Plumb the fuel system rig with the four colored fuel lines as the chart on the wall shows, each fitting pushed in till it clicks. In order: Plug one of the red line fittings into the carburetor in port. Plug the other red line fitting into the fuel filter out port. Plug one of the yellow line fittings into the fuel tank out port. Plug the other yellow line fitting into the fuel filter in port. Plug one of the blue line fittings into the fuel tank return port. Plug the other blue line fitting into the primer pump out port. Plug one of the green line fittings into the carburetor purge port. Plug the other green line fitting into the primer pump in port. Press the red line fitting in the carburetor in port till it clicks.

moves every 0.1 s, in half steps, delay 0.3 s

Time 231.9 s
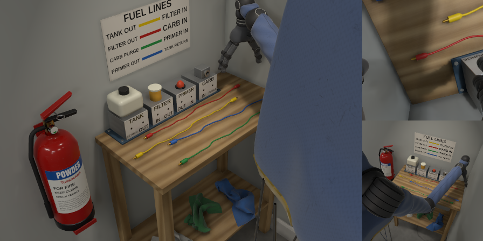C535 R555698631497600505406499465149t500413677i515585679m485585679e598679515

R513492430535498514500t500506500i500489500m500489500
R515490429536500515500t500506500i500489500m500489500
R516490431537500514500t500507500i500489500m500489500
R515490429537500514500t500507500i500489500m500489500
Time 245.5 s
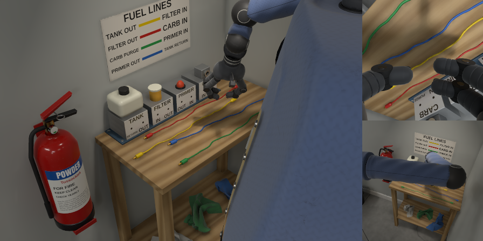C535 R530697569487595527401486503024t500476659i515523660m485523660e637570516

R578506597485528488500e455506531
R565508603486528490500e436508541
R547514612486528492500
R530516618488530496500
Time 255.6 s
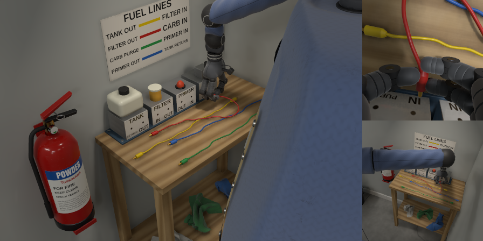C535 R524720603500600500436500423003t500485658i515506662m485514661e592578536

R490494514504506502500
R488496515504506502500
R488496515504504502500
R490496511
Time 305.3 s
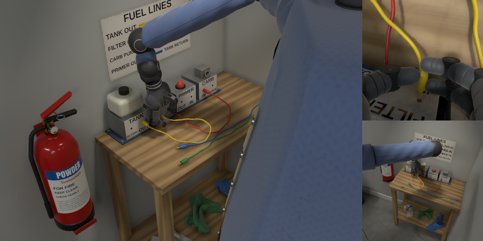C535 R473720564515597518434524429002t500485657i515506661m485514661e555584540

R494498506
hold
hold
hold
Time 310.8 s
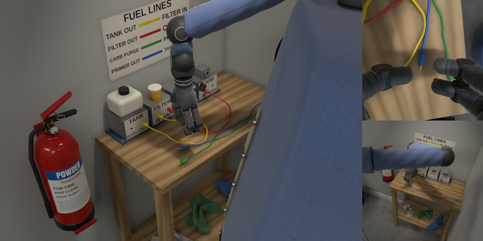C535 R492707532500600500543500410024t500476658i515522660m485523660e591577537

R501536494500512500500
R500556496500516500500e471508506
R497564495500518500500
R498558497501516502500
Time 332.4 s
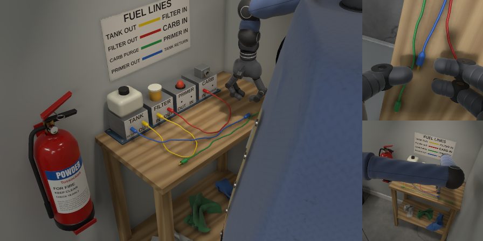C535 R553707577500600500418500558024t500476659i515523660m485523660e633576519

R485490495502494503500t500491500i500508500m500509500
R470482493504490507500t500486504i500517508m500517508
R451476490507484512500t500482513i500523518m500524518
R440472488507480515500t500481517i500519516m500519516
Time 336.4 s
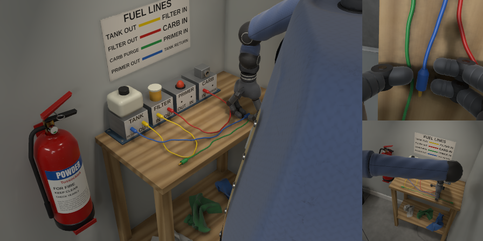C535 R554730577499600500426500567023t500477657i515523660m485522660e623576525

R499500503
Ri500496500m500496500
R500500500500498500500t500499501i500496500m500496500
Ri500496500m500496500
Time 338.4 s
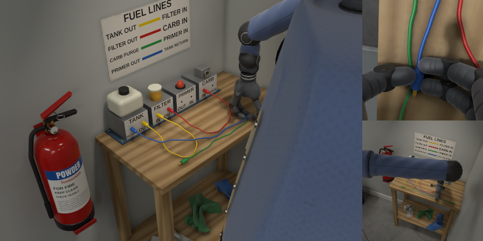C535 R554730578500600499425500567004t500480657i515504659m485508660e622576525

R497492499i500488493m500484491
R497480499t500518491
R499468498501498502500t500519490i500487492m500483490
R499456498501496502500
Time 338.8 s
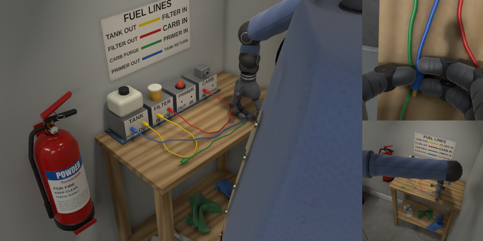C535 R554730578500600499425500567003t500480658i515503659m485507660e622576525

R497446502500492500500
R491434508500486500500t500519489i500487492m500481490
R484438515500484500500
R477452524499484498500
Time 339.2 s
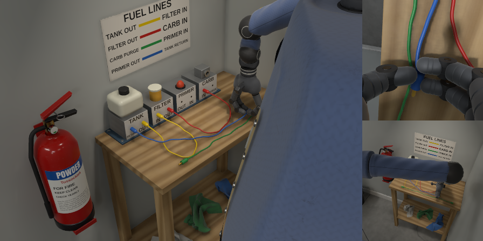C535 R553725578499600500425499566001t500481659i515502659m485508661e626575523

R470470528499486498500
R466482529500488500500
R461488520500480500500
R453488511502466499500
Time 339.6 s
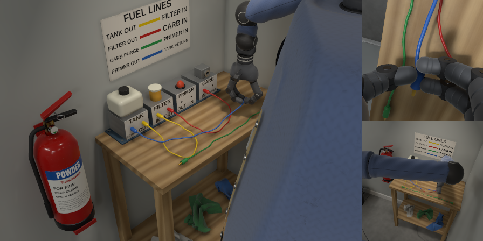C535 R549712583499600500417499556000t500481659i515501660m485507662e627574522

R444490502502454499500
R443492491500446500500
R444492486500442500500
R445492485500442500500
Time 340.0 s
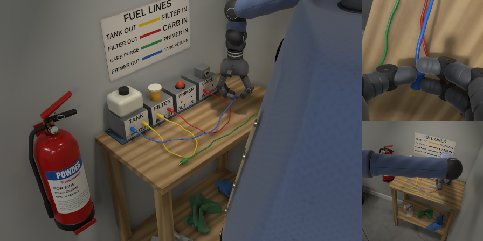C535 R540711587499600500408499540000t500481659i515501660m485507662e619574526

R445494485500442500500
R445494485500442500500
R444492483500442500500
R444492483500442500500
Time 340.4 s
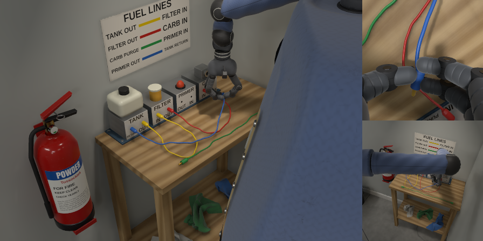C535 R528710584499600500400499499000t500481659i515501660m485507662e611575530

R445494485500442500500
R444496486499442503500
R446502489499446503500e448502519
R447512495500452500500e441498519
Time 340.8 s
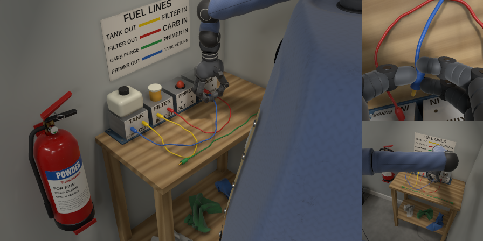C535 R516709581500600500410500457000t500481659i515501660m485507662e603575533

R451524505500466500500e430506520
R455540514
R468542518
R481534515
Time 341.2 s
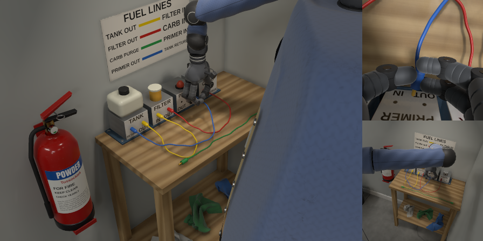C535 R504711580499600499432499427000t500481659i515501660m485507662e594575536

R494518509503500501500
R500506500
hold
hold
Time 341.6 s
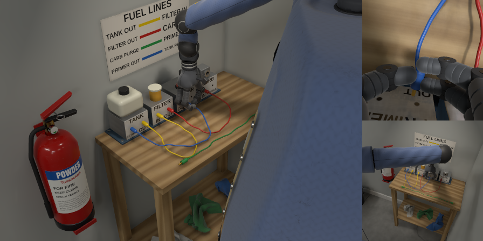C535 R498720584500600499434499425000t500481659i515501660m485507662e582578538

R499496498
R493494500498496497500
R488492500495492496500
R485492502494492494500
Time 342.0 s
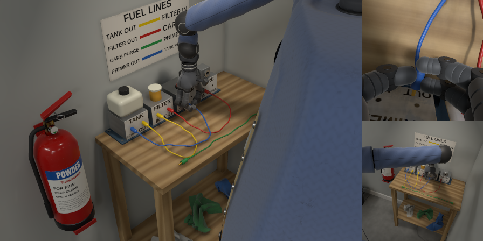C535 R498720584499600500434499425000t500481659i515501660m485507662e581578539

R488492503497494495500
R489492505
R492496505
R495498508
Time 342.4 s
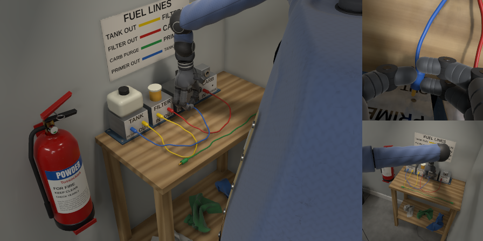C535 R496720585502600497437499422000t500481659i515501660m485507662e576578539

R497496507
R498496504
R497496502
hold
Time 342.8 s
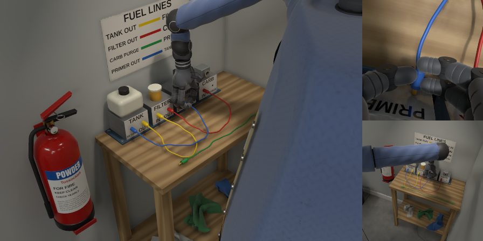C535 R494719587503600496438499421001t500481660i515502661m485508662e573578540

R498496501500500500500
R497496502
R495494503
R492494505
R489494509
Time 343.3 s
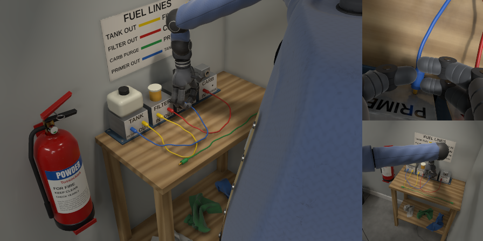C535 R494719587503600496438499421001t500481660i515502661m485508662e572579540

R486494511t500521487m500481488
R482492516
R478492518
R478494518
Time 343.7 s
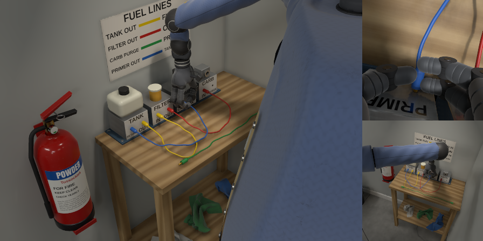C535 R493719587503600496438499421001t500481660i515502661m485508662e571579540

R482494516
R482492516
hold
R486492511
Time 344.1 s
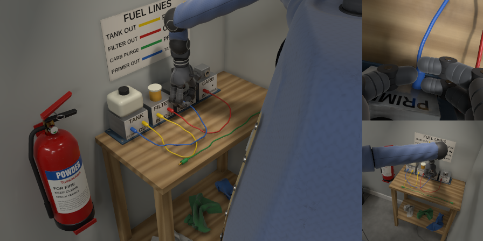C535 R492719589503600497437499422001t500482660i515503661m485509663e570579540

R490494506
R493496504
R496496500
hold
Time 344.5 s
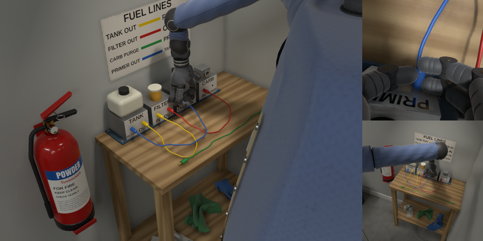C535 R492719589503600497437499423001t500482660i515503661m485509663e570579540

hold
R496496498t500520488m500481488
R498496497t500514491i500494493m500488491
Rt500503497i500509498m500503496
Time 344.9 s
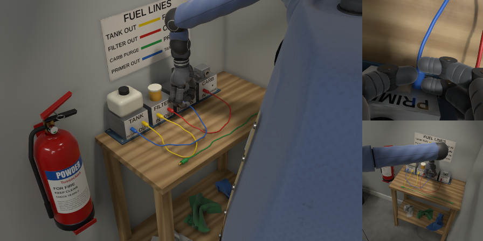C535 R492719589503600497437499422001t500482660i515503661m485508663e571579540

Rt500495498i500518499m500512498
Rt500493499i500517499m500513498
Rt500492500i500514500m500513499
Rt500494500i500506500m500506500
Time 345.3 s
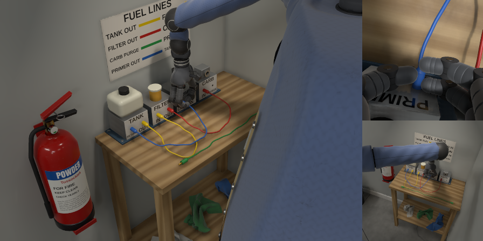C535 R492719589503600497437499422003t500482660i515506661m485509662e571579540

Rt500495500i500501500
R500492500
R502482496
R504468495500500500500t500499500
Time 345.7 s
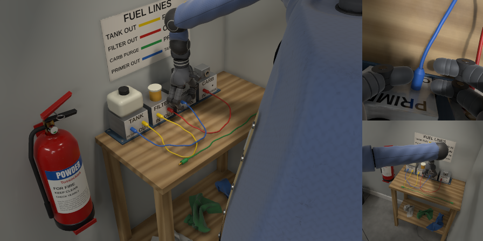C535 R492719588503600497438499422023t500477659i515523660m485522660e571579540

R506460491500504500500
R511456488500510500500t500502500
R519452485500520500500t500503500
R526448486500528500500
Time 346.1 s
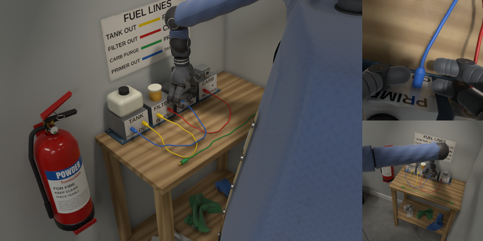C535 R493716588503600497438499422027t500473659i515522660m485523660e573578540

R552460493500534500500
R575476500499540498500
R599490506500548500500
R613498511502554499500
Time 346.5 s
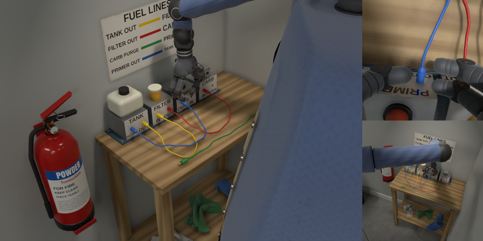C535 R496707586502600497428499431025t500475658i515522660m485523660e582576539

R625502514502558499500
R620500514502558499500
R623502515502560499500
R620502514503558501500
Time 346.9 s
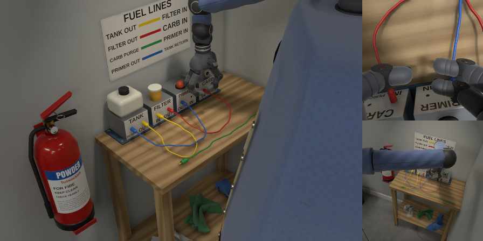C535 R515705588501600497409500459024t500476658i515522660m485523660e598575535

R623502515503558501500e569500466
R622500513502558499500e563506465
R619500512502558499500e556504469
R622502513502558499500e552500470
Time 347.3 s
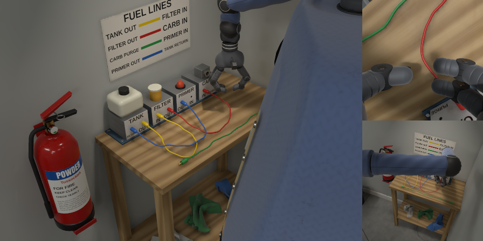C535 R541706592500600497400500500024t500476658i515522660m485523660e616574528

R612502512503554501500e547500473
R596500510503548501500e537504479
R576500509502536499500e523506483
R555498505502526499500e512504493
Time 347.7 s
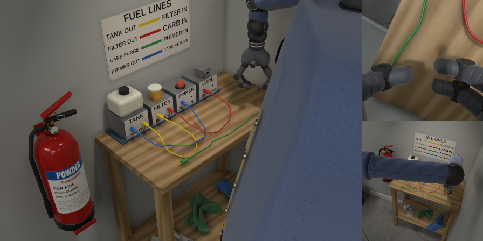C535 R566707596500600498409500542024t500476658i515522660m485523660e631575520

R529498501502514499500
hold
hold
hold
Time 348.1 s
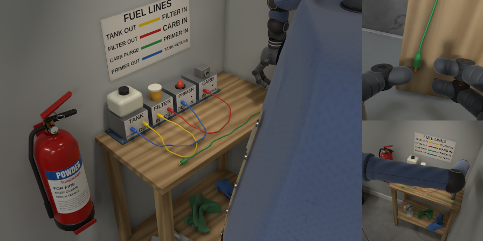C535 R583707598499600499424500565024t500476658i515522660m485523660e639575515

hold
hold
hold
hold
R500516496
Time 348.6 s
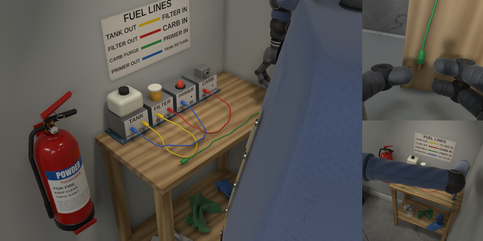C535 R584707599499600500426500567024t500476658i515522660m485523660e639575514

R500536496500502500500
R500556496500504500500
R501564497
R500558496502502499500
R502548496502504499500
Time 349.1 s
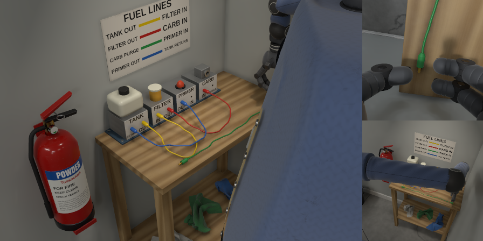C535 R584713598499600500426500568024t500476658i515522660m485523660e638575516

R501538494
R501532494
R502524496e466496521
R501516497e468494520
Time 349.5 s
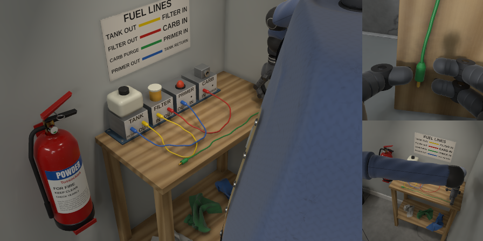C535 R584726598500600499428501569024t500476658i515522660m485523660e631576520

R502508496
hold
Rm500500501
Ri500501501
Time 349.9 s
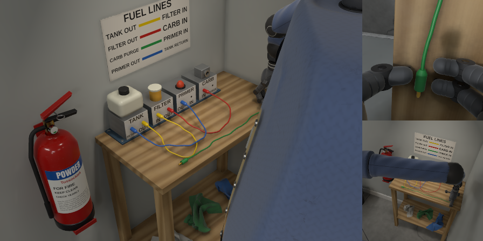C535 R584731598500600500428500569024t500476658i515522659m485522659e627575522

Rt500503500i500497501m500497501
R502500496t500505501i500496501m500496501
R504500495500498500500t500505500m500496500
Rt500504500i500495500m500495500
R504500495t500503500i500495500m500495500
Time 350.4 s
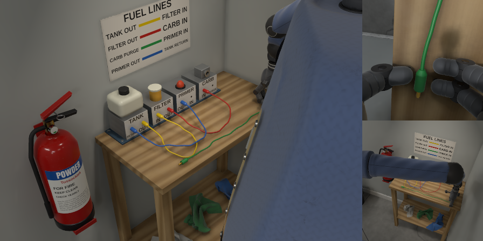C535 R584731598500600500428500569023t500476658i515522660m485522660e627575522

Rt500503500
Ri500496501m500496501
Rt500498500i500496500m500501500
Ri500495500
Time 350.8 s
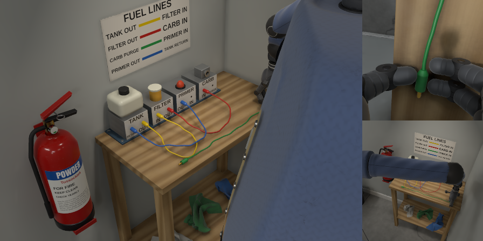C535 R584731598500600500427500569012t500482658i515516659m485517659e627575522

Ri500495500
Rm500501501
R502498496i500496501
Ri500496501
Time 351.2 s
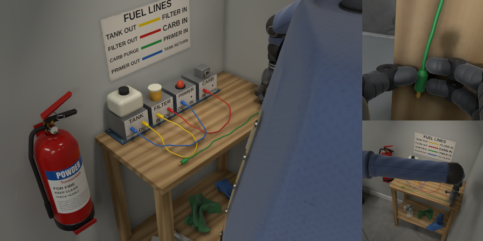C535 R584731598500600500427500569010t500481658i515512660m485515659e627575522

Ri500495500
Ri500495500
Ri500495500
Rt500508497i500496497m500495498
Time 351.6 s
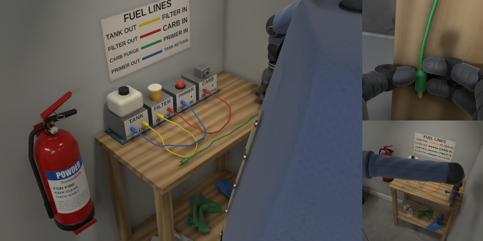C535 R584731598500600500427500569010t500480658i515509660m485516660e627575522

Rt500515493i500491494m500490495
Rt500520489i500487491m500485492
Rm500486493
Rt500516491i500486492
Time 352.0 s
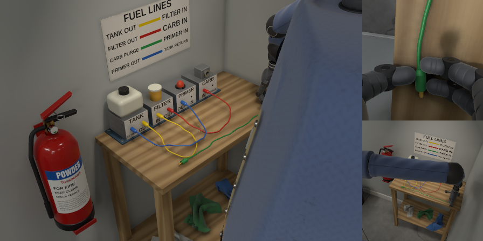C535 R584731598499600500427500569008t500480658i515506660m485516660e627575522

hold
hold
Rm500485493
hold
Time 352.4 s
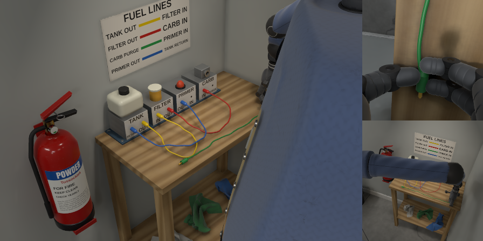C535 R584731598500600500427500569002t500486656i515506659m485515659e627575522

hold
R502488496
R501474497
R499464498500498500500
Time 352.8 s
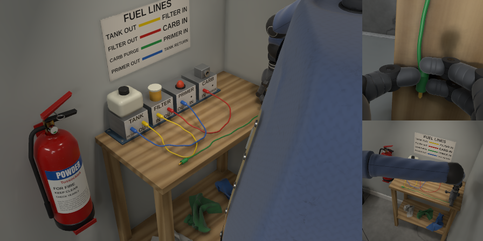C535 R584731598500600500427500569002t500486657i515505660m485515660e627575522

R499458498500496500500
R497448502499490503500t500513493i500488493m500487493
R493438507499486503500
R485442517499486503500t500515491i500486491m500485492
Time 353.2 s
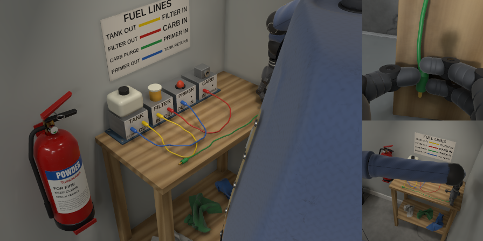C535 R585727598500600500427500568002t500486657i515505660m485515660e630574521

R474452526499486503500t500516491i500485491m500484492
R470470528499488503500t500515492i500486491m500485492
R471482525498488501500
R464488522499482503500t500516491i500484490m500484491
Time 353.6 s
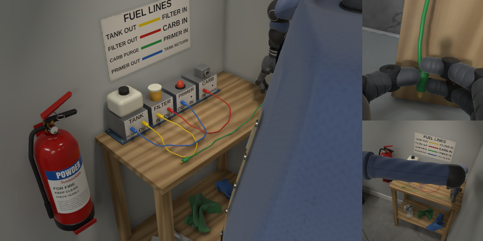C535 R583716600498600500421498562002t500486657i515506660m485515660e633572518

R458488519500474504500
R454488513501460509500
R456490504502452511500
R455492500502446511500
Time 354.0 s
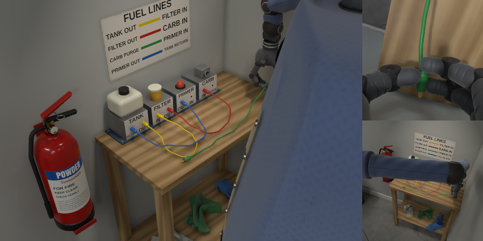C535 R577712606496600499417497555002t500486657i515506661m485515660e628572522

R452494499500446512500
R452494502501446513500
R453494501501446513500
R454492498500446512500
